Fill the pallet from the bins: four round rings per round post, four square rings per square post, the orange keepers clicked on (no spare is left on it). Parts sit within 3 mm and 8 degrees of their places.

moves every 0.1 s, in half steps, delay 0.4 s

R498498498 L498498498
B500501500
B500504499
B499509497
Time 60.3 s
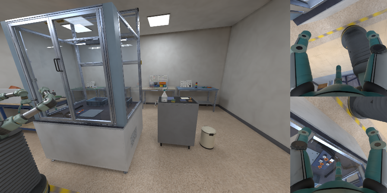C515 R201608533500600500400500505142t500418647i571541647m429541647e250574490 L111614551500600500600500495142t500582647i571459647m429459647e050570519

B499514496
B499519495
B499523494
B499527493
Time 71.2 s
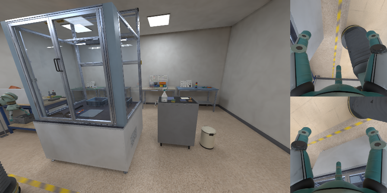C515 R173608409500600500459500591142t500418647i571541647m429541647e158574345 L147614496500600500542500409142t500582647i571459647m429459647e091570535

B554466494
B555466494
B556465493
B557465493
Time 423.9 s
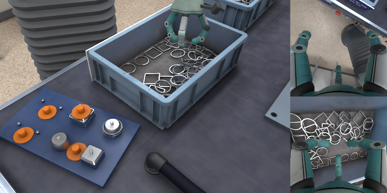C547 R531609408496595468403488479048t500468633i527516633m472516633e493506399 L524542564500600500522500402142t500582647i571459647m429459647e476497614

hold
hold
hold
hold
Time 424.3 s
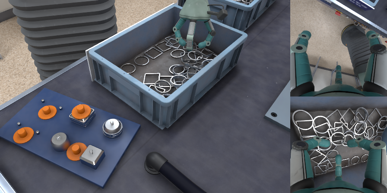C547 R536616412496594467403489479048t500468633i527516633m472516633e498510402 L524542563500600500522500402142t500582647i571459647m429459647e476497614

hold
hold
R495514493
R496532489
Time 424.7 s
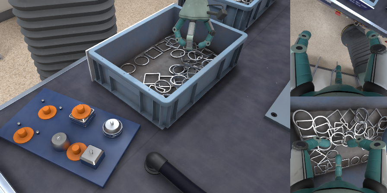C547 R536616413497594467403489479048t500468633i527516633m472516633e498510402 L524542564500600500522500402142t500582647i571459647m429459647e476497614

R495542485
R496538489499500498500
R497530491
R497520492
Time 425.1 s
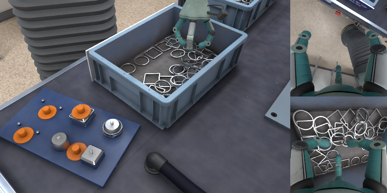C547 R536618412497594467403489479048t500468633i527516633m472516633e498512402 L524542564500600500522500402142t500582647i571459647m429459647e476497614

R496512495
R497508497
hold
R498502501t500504500i496498500m504498500
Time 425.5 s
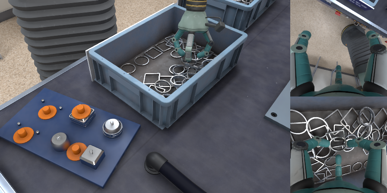C547 R536625409497594467403489479048t500468633i527516633m472516633e500516402 L524542563500600500522500402142t500582647i571459647m429459647e476497614

Rt500505500i496497500
Ri496497500m502499500
Rt500501499i496497497m505497497
R496498499t500501499i495497497m506496497
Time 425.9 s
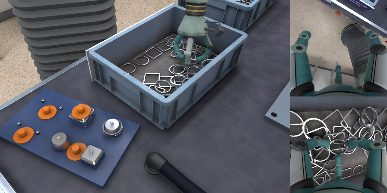C547 R535628409497594467403490479047t500468633i527516633m473515633e500517402 L524542564500600500522500402142t500582647i571459647m429459647e476497614

Ri495498497
R496494501t500503499m506497497
Ri494498498m507497497
R499492503
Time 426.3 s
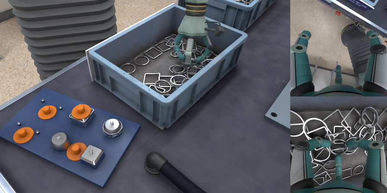C547 R535628409497594467403490479044t500469633i525514633m473515633e500517402 L524542564500600500522500402142t500582647i571459647m429459647e476497614

R498488505t500505498i493497497m508496496
R498480505i492497496m509496495
R492460501t500506497i491496496m510495495
R484440491i491496495m511495495
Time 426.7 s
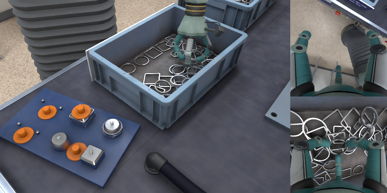C547 R535627409497594467403490479044t500469633i525514632m473514633e500517402 L524542563500600500522500402142t500582647i571459647m429459647e476497614

R465432466510498499500t500507497i490495495m512494494
R448434442521494499500i489495495
R437446429525494500500t500508496i488494494m513493493e374490407
R437456429525492500500e388484434
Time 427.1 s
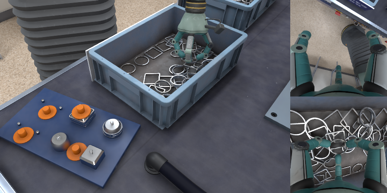C547 R535623409497594467403490479044t500470633i525514633m473514633e497513400 L524542564500600500522500402142t500582647i571459647m429459647e476497614

R437460429523494500500t500509496i487494493m515493492e405462464
R435456425523494500500e410450481
R435454423523494500500t500510495i486493492m516492491e412458484
R443462433521496499500
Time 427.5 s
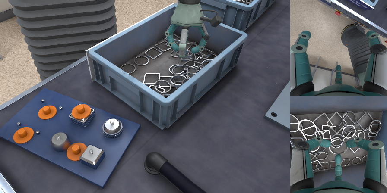C547 R524611397499598481404494474044t500470633i525514632m473514633e475509384 L523541563500600500522500402142t500582647i571459647m429459647e476496614

R455474450515496499500t500511494i485492491m518491490
R473484471507498502500t500512494i484492491
Ri483491490m519491489
Rt500513493m520490488
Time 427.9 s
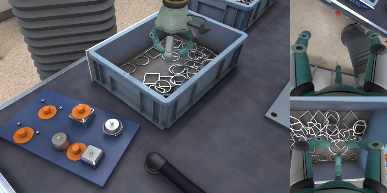C547 R515605385500600495405499470044t500470633i525514632m473514633e457501381 L524542564500600500522500402142t500582647i571459647m429459647e476497614

Ri482490489
Rt500514493m521489487
Ri481490488
hold
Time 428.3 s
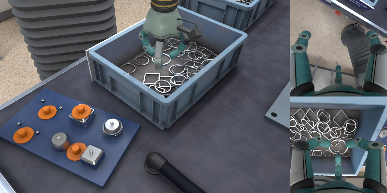C547 R510602380500600500405500469044t500470633i525514632m473514633e454500380 L524542563500600500522500402142t500582647i571459647m429459647e476497614

hold
hold
hold
R488484489
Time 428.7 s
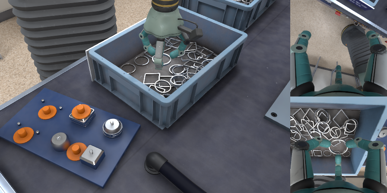C547 R510602380500600500405500469044t500470633i524514632m473514633e454500380 L524542564500600500522500402142t500582647i571459647m429459647e476497614

R474470475
R453460451
R436462433502500499500
R425472418
R421484413t500515492m522490486
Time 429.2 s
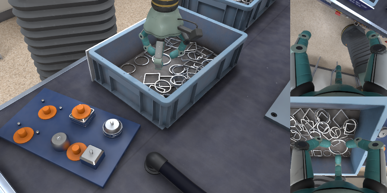C547 R509601379500600500405500469044t500470633i524514632m473514633e452499380 L524542564500600500522500402142t500582647i571459647m429459647e476497614

R421498413
R421508415500500500500
R428530422
R435552430500500500500
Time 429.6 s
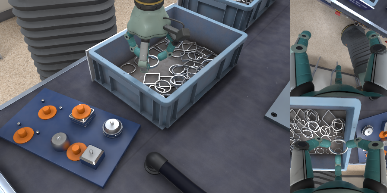C547 R498595366501600501405501469044t500470633i524514632m473514633e441495381 L523542564500600500522500402142t500582647i571459647m429459647e476497614

R452578449
R467592467500500500500
R482586485
R491566493
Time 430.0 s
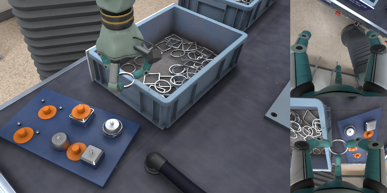C547 R483601349501600502405501469044t500470633i524515632m473514633e434500378 L524542564500600500522500402142t500582647i571459647m429459647e476497614

R496536499
hold
hold
hold
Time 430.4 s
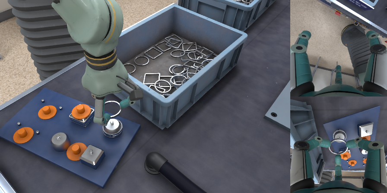C547 R479615344501600502405501469044t500470633i524515632m473514633e436510374 L524542563500600500522500402142t500582647i571459647m429459647e476497614

hold
hold
hold
hold
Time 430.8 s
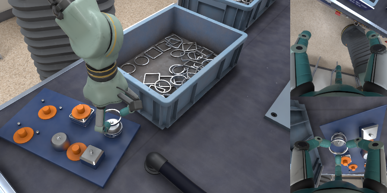C547 R478619344501600502405501469044t500470633i524515632m473514633e436511373 L524542564500600500522500402142t500582647i571459647m429459647e476497614

R498510501
R498522501502500499500
R498528501i482489489m523491486
R498526501
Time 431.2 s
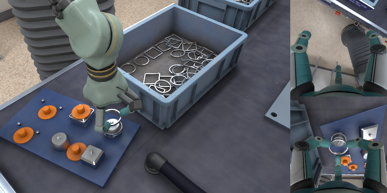C547 R478619344501600502405501469044t500470633i524515632m473514633e436511373 L524542563500600500522500402142t500582647i571459647m429459647e476497614

R498520501
R496518501
hold
Rt500511494i485491491m517491490
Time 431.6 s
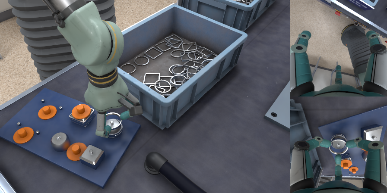C547 R479624344501600503405502469044t500470633i525515633m473515633e438514372 L524542564500600500522500402142t500582647i571459647m429459647e476497614

R498498501t500504498i494497497m506497497
R498500501t500499500i501500500m499500500
Rt500498500i502501500m498501500
Rt500496500i504502500m497502502
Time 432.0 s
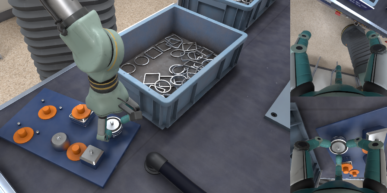C547 R478626344501600503405501469044t500470633i525515633m474516633e439516372 L524542564500600500522500402142t500582647i571459647m429459647e476497614

Rt500495502i505503503m496503504
Rt500493506i506504506m495503506
Rt500495506
Rt500498504
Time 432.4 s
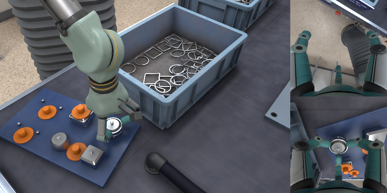C547 R478627344501600503405501469047t500468633i527515633m472516633e439516372 L524542563500600500522500402142t500582647i571459647m429459647e476497614

Rt500499502
R498494501t500501500
R498476501
R496454501
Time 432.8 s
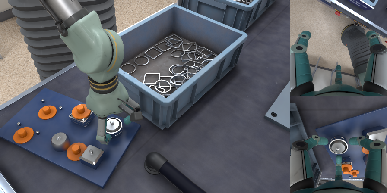C547 R478627344501600502405501469060t500462639i533519639m467519639e439516372 L524542564500600500522500402142t500582647i571459647m429459647e476497614

R490436497498500501500t500499500
R481432494498502501500t500501498i496497495m504497495
R478450491498512501500t500512494i489494494m511493494
R475472490498526501500i490494494
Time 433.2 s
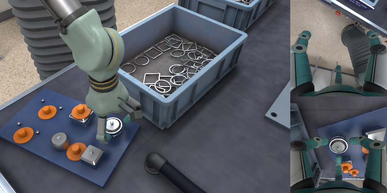C547 R478622344501600502405501469059t500463639i533519639m467519639e438514373 L524542563500600500522500402142t500582647i571459647m429459647e476497614

R474490488500536500500i491495497m509495497
R471494485500540500500i494496499m506497499
R469496483500540500500i495497499m505497499
R466496482500542500500t500502500i497498500
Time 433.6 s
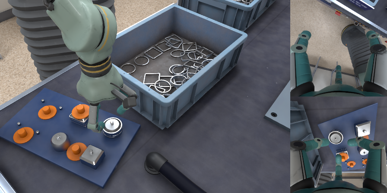C547 R475614342500600501403501476041t500472634i525514634m475514634e434507375 L523542564500600500522500402142t500582647i571459647m429459647e476497614

R462496482500542500500t500503500
R462496482498542501500t500504499i499500499
R462498482498540501500t500505498i496498498m504498498e489504498
R461500480498540501500t500501499i498499499m502499499
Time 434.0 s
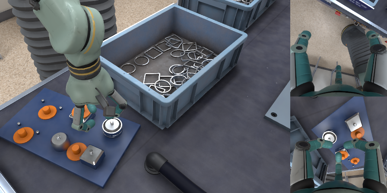C547 R470614339500600501400500502029t500475633i518511633m482511633e433506375 L524542563500600500522500402142t500582647i571459647m429459647e476497614

R461500480500540500500t500502499i496497498m504497498
R461498480500542500500t500499501i502501501m498501501
R462498482500542500500t500500501
R462498482498542501500
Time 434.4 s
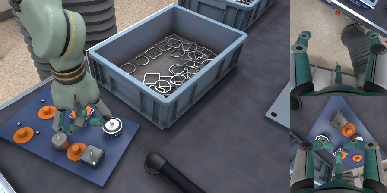C547 R463614335500600500404500528022t500480632i516509631m484509631e430506375 L524542564500600500522500402142t500582647i571459647m429459647e476497614

R462498484500538500500
R467498484500534500500
R477498489500522500500
hold
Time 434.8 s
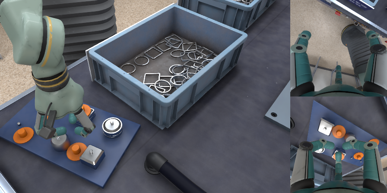C547 R455614331500600500417500556024t500480632i517510632m483510632e428507375 L524542564500600500522500402142t500582647i571459647m429459647e476497614

hold
hold
hold
hold
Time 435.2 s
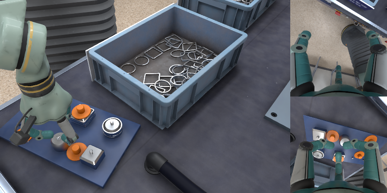C547 R452614329500600500425500566025t500480632i518510632m483510632e427507375 L524542564500600500522500402142t500582647i571459647m429459647e476497614

hold
R501500497500510500500t500492500i507504500m493505500
R506504492500518500500t500487503i515508506m485509506
R511508488500526500500t500485506i514508507m486508507
R511510488500528500500
R509510488500528500500
R507512491500526500500
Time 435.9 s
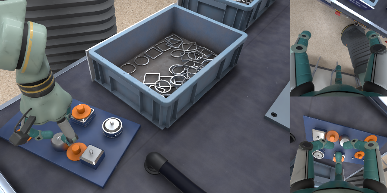C547 R452615329500600500427500569032t500476633i521512632m480512632e428508374 L524542564500600500522500402142t500582647i571459647m429459647e476497614

R506514492498518501500
R506516494
R502516495
R501520497
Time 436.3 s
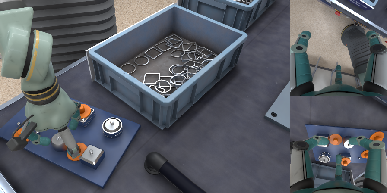C547 R455617326500600500442500581058t500463639i532518639m468519639e432511373 L524542563500600500522500402142t500582647i571459647m429459647e476497614

R498528501t500499501
R498532501
R499532503
R498526501
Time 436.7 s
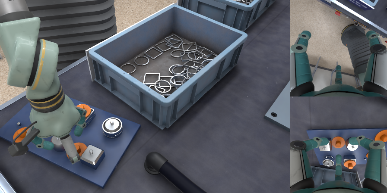C547 R456621325500600500445500584058t500463639i532518639m468519639e434515372 L524542564500600500522500402142t500582647i571459647m429459647e476497614

R498516501
R496508501t500502498i496498495m503498495
R496502501t500512493i490494493m510494493
R495500498i490494494m510494494
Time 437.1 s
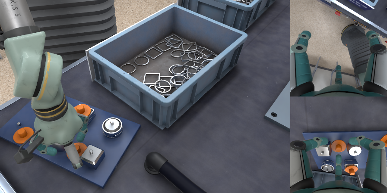C547 R456627325500600500445500584059t500462640i533518639m468519639e436519371 L524542564500600500522500402142t500582647i571459647m429459647e476497614

R497500497i491495497m509495497
R497500497
R495500498t500502500i495498500m505497500
R495500498t500503500
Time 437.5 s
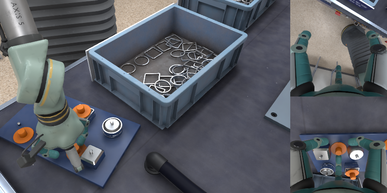C547 R456629324500600500445500584045t500469635i526515634m473515634e436521371 L524542564500600500522500402142t500582647i571459647m429459647e476497614

R495500498t500504500i498499500m502499500
R497500497
Rt500504499i497498498m503498498
R495498498t500502500i500499500m501500500
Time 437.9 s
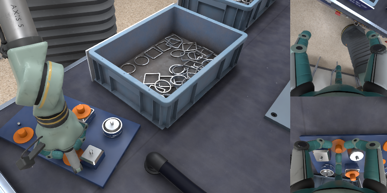C547 R455630324500600500445500584031t500475633i519511633m481511633e436521371 L524542564500600500522500402142t500582647i571459647m429459647e476497614

R495498498t500502498i497498498m504498498
R495500498t500500501i501501501m499501501
R497500497t500500501i501501501
R497500497t500503501i498499501m502499501
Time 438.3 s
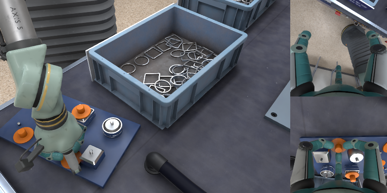C547 R455630323500600500445500584024t500479632i517510632m483510632e436522370 L524542564500600500522500402142t500582647i571459647m429459647e476497614

R497498497t500505500i496498501m504498501
Rt500505500m504497500
R496496501t500505500i496497500m504497500
Rt500502498i496498497m504497497
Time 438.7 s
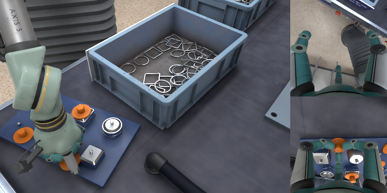C547 R455631322500600500445500584024t500480633i517510632m483510632e436523370 L524542564500600500522500402142t500582647i571459647m429459647e476497614

Rt500507495i490494492m510494492
Rt500511491i484491486m516491486
Rt500512491i484490486m517490486
Ri484491487
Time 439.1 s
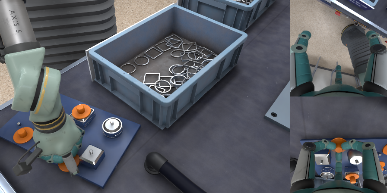C547 R454631322500600500445500584016t500484634i514508634m486508634e436523370 L524542564500600500522500402142t500582647i571459647m429459647e476497614

R498490501
R498480501
R498456501
R499432504
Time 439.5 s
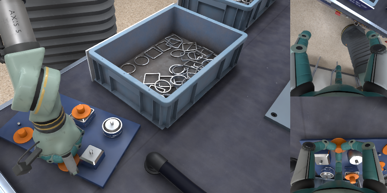C547 R454631322500600500445500584015t500485632i513508632m487508632e436523370 L524542564500600500522500402142t500582647i571459647m429459647e476497614

R503404509
R515392518
R541416543
R569454569502500499500e520446521
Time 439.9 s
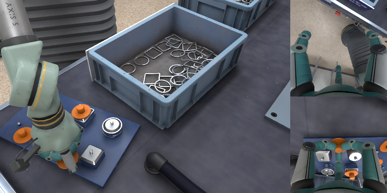C547 R455624322500600500445500584014t500485632i513508632m487508632e435518371 L524542563500600500522500402142t500582647i571459647m429459647e476497614

R587484586e534462518
R590492587
R575496575
R555496559
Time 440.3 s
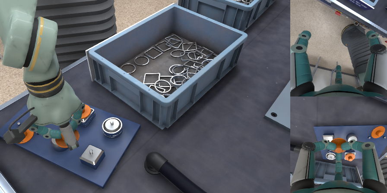C547 R461609329500600499445500584014t500485632i513508632m487508632e435505376 L523542564500600500522500402142t500582647i571459647m429459647e476497614

R529496534
hold
hold
R498496501
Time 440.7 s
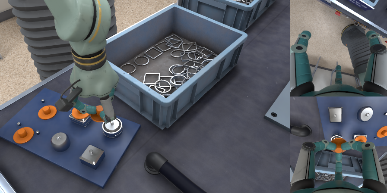C547 R477609342499600500445500584014t500485632i513508632m487508632e442499379 L524542564500600500522500402142t500582647i571459647m429459647e476497614

hold
hold
hold
hold
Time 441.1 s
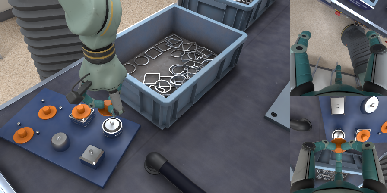C547 R478609344500600500445500584014t500485632i513508632m487508632e443499379 L523542564500600500522500402142t500582647i571459647m429459647e476497614

hold
R498510501
R498524501
R499540503
R499548503
R499546503
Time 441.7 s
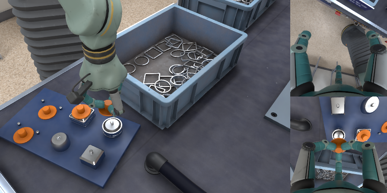C547 R478609344500600500445500584014t500485632i513508632m487508632e443499379 L524542564500600500522500402142t500582647i571459647m429459647e476497614

R496538501
R496526501
R496520501
R498518501
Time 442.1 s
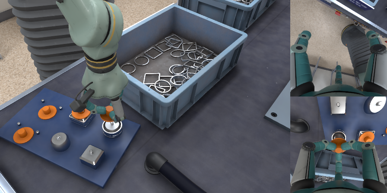C547 R479616344500600500445500584014t500485632i513508632m487508632e445505376 L524542564500600500522500402142t500582647i571459647m429459647e476497614

R499518503
R497516503
hold
hold
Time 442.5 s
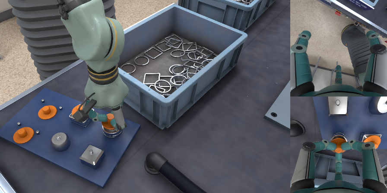C547 R478622344500600500445500584014t500485632i513508632m487508632e446508375 L524542564500600500522500402142t500582647i571459647m429459647e476497614

hold
hold
R498506501
R498512501
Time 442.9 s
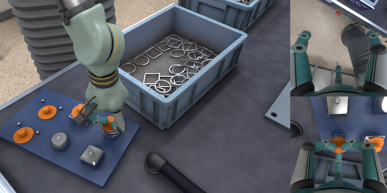C547 R478624344500600500445500584015t500485631i513508631m487508632e447510375 L524542564500600500522500402142t500582647i571459647m429459647e476497613

R498518501
R498522501t500511493i484491489m516491488
hold
R498518501
R498510501
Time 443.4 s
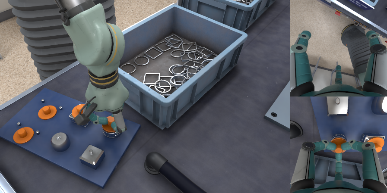C547 R478625344500600500445500584015t500485631i513508631m487508631e447510375 L523542564500600500522500402142t500582647i571459647m429459647e476497613

R498500501
R498494501
R498490501
R498490501i484490488m516490488
R498490501
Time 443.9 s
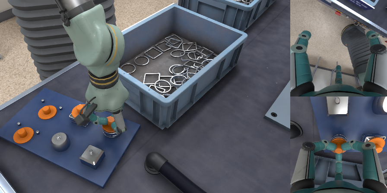C547 R478625344500600500445500584015t500485631i513508631m487508631e447510375 L523542564500600500522500402142t500582647i571459647m429459647e476497613

hold
hold
hold
R498494501t500506496i491495494m509495494
